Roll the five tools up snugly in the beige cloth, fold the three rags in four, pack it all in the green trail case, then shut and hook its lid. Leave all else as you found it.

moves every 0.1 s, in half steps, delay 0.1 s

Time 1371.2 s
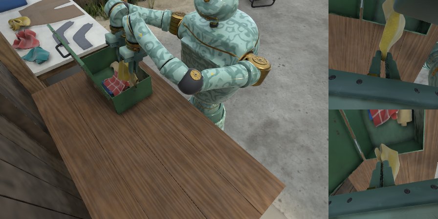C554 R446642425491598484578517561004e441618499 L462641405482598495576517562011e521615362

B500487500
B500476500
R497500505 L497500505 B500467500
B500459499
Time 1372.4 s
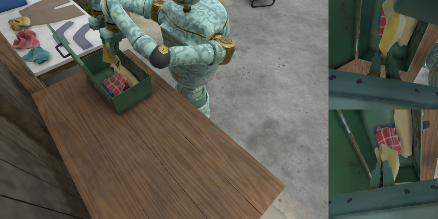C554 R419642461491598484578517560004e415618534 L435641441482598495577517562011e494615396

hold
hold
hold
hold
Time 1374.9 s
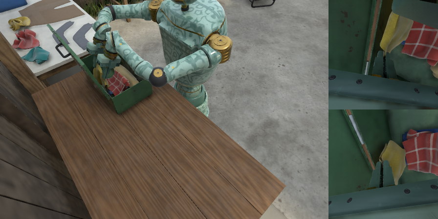C554 R398675450465587465570549551004e413642541 L414675430458587474566549557002e491646399

R501516498 L502518501
hold
R502500501
hold
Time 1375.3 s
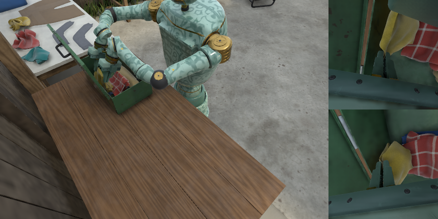C554 R398680450465586464570550551004e413644541 L414680430457586474565550557002e492649399

hold
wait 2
R501498503 L499498502
hold
hold
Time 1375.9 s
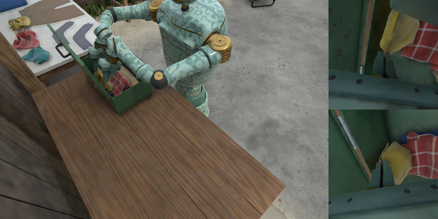C554 R398680450465587464570550551004e413644542 L414680430457586474565550557002e492649399

hold
R510506507501500498500 L512506508501500498500
R523514516504500497500 L523514516503500495500
R534518526505500494500 L534518526505502491500
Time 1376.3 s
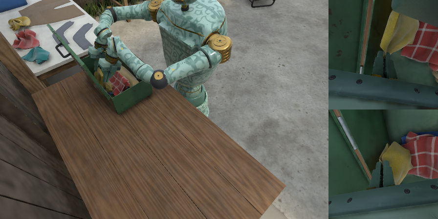C554 R399681451465587464570549551004e413644542 L415680431457587474566549557002e492649399

R540518532507500490500 L542518532508502488500
R545518534512498486500 L545516534511500488500
R545516534513498484500 L546514532512500486500
R537510528511498488500 L538510526510500485500
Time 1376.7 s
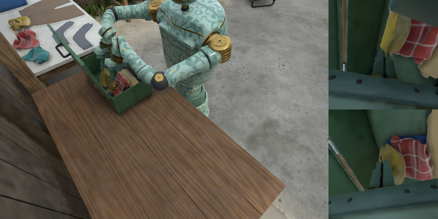C554 R407685457471591469573541554004e414645546 L423684437463591479570541559002e493651398

R529504519507500490500 L528506521508500488500
R515500510 L514502512
R505500503
hold
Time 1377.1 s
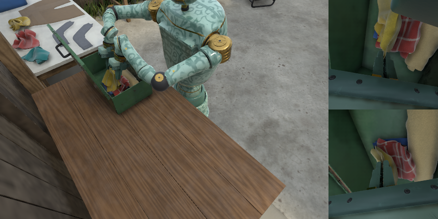C554 R413686461478594474575533557004e415644547 L429686441470594485572533561002e493651398

hold
R502500501501500498500 L502500501
R510502507504500496500 L510504507502502496500
R518506514505498494500 L518508514506502492500
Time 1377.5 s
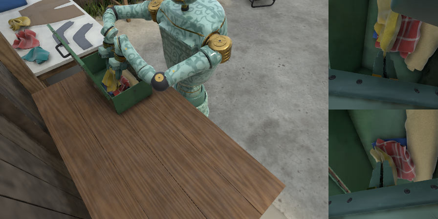C554 R413687462479595475576532557004e415644547 L429686442471594485573532561002e493651398

R524512519508498488500 L524514519510502489500
R527518523512500486500 L527518523512500486500e503516504
R524522519512500486500 L526522520512500486500
R523524516512498486500 L522524518512502486500
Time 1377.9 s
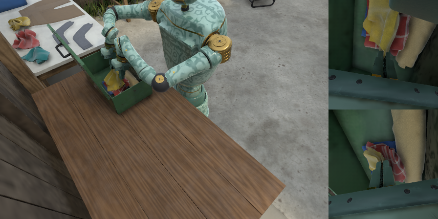C554 R418690466487597481577522559004e415645548 L434689446479597492576522562002e494653398

R521528515513498484500 L520528514512502486500
R520530514512498486500 L518530514512502486500
R512526511508500488500 L513526509509500487500
R508518506506500492500 L508518506506500492500
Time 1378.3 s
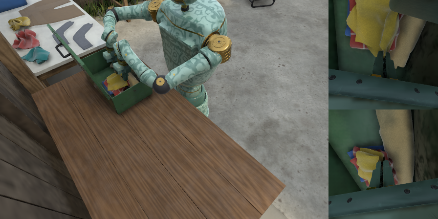C554 R422696469498599489578509562004e415647547 L438696449489599500578509562002e495657399

R505508503504500496500 L504508504
L503502499501500498500
hold
hold
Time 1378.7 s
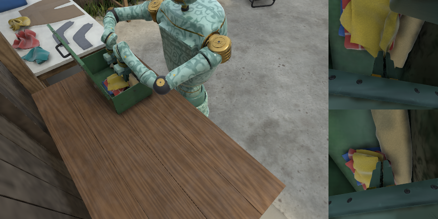C554 R422698469500600492578505562004e415648546 L438697449492600502578505562002e495658399

hold
R503508504501500498500 L504506504503500499500
R506514505 L508512506
R504512504501500498500 L504510504
hold
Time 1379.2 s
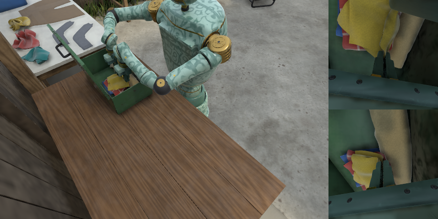C554 R423699470501600492578504562004e415648546 L439699450492600503578504562002e495659399

R502500501 L502500501501500498500
L502500501
hold
L502500501500500500537
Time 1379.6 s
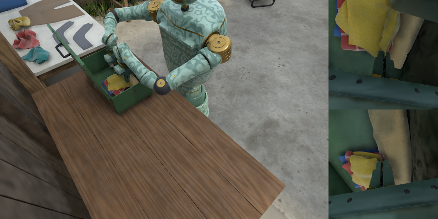C554 R423700470501600492578504562004e415649547 L439699450493600503578503562002e495660399

hold
hold
L500498500
hold
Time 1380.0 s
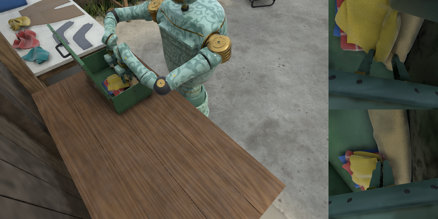C554 R423700470501600492578504562004e415649547 L439699450493600503578503562039e495660399

hold
L500496500
L504484493
L507474486
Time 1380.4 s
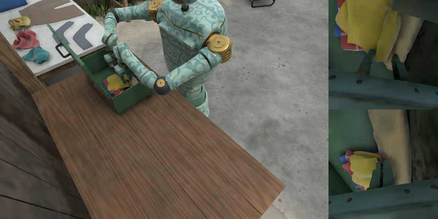C554 R423700470501600492578504562004e415649547 L439699450493600504578503562039e495660399

L509470482
L508474484
L505482491
hold
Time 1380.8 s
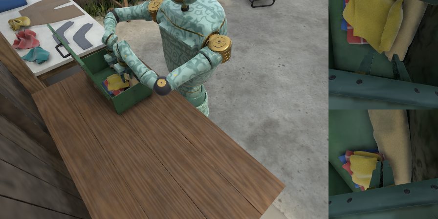C554 R423700470501600492578504562004e415649547 L441693446493600503578504562039e496656395

hold
hold
L501504494497494496494
L500510487496486494500
L499518484494480490500
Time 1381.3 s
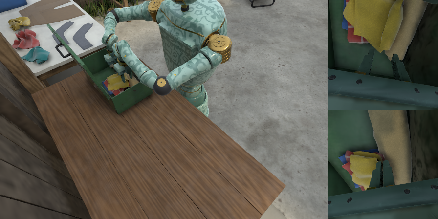C554 R423700470501600492578504562004e415649547 L441693446494600503577503563033e495655395

L498524486493478487500e494500512
Re498492499 L498528490494480490500e494506517
L499532493495484493500
L497536496496490496500
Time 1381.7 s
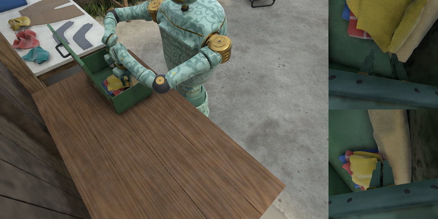C554 R423700470501600492578504562004e415648547 L440698443502600498567500574033e494654397

L496540500
L496534503
L499524502
L499512502
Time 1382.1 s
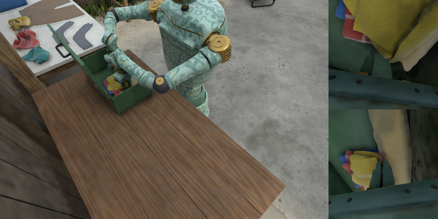C554 R423700470501600492578504562004e415648547 L439706442504600496564500577033e494658400

hold
hold
hold
L500502500500500500492
L499504502500500500490
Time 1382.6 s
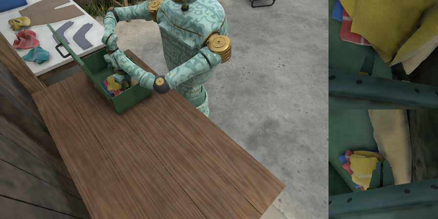C554 R423700470501600492578504562004e415648547 L439708443504600496564500577033e495659401

L500502504500500500490
L501500503500500500492
hold
L500500500500500500492
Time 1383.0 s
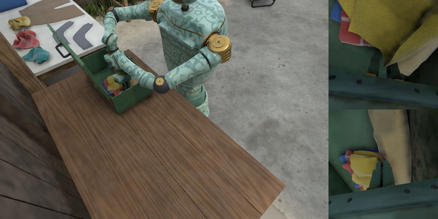C554 R423700470501600492578504562004e415648547 L439709443504600496564500577015e495660401

L500500500500500500492
L502498501500500500495
L502498501
hold
hold
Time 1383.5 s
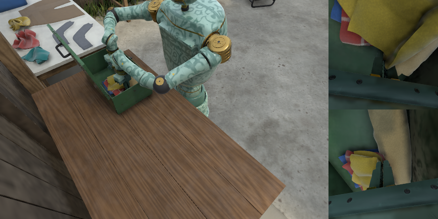C554 R423700470501600492578504562004e415648547 L439709443504600496564500577005e495660401

hold
hold
hold
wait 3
L502486501
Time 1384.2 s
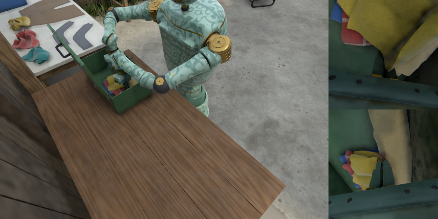C554 R423700470501600492578504562004e415648547 L439709443504600496564500577002e494660401

L504474502
L505468503
L505472503
L502482501
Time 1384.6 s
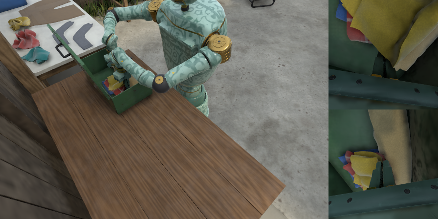C554 R423700470501600492578504562004e415648547 L439704443504600496564500577002e494657400

hold
hold
L502498501
hold
L505498503503502499500
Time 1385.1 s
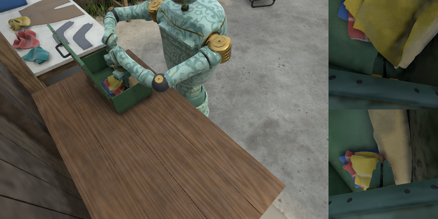C554 R423700470501600492578504562004e415648547 L440702443504600496564500577002e493655400

L510496507506504496500
L515494510511508492500
L520494510513510488500
L521494511513510487500
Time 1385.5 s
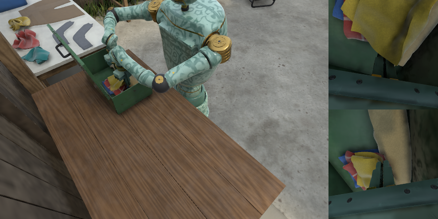C554 R423700470501600492578504562004e415648547 L441702445507600500566495575002e494655399

L522494514513512487500
L519494512512510490500
L513496509508506493500
L509496505504504496500
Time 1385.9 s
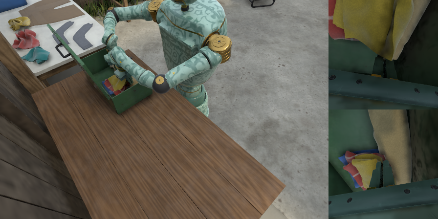C554 R423700470501600492578504562004e415648547 L446701447516598509571482568002e494656398

L505498503504502497500
Le501508503
hold
hold
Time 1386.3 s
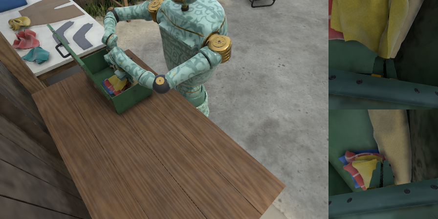C554 R423700470501600492578504562004e415648547 L447700448518598511571479567002e494656398

R504498502506498492500
R507500504512498486500
R509500505514498482500
R510500507514498482500
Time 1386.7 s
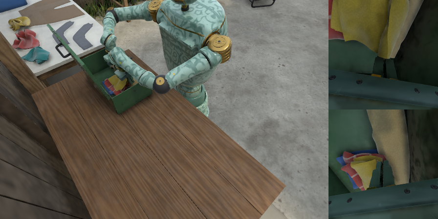C554 R424700470507600496578497563004e415647545 L447700448518598511571479567002e494657399

R510498507514500482500
R508498506513500484500
R506498505509498491500
R504500502
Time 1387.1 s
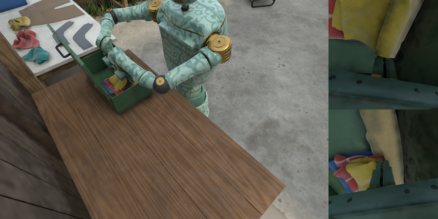C554 R425700472519598506576481562004e414647541 L447700448518598511571479567002e494657399

R502500501501500498500
hold
hold
hold
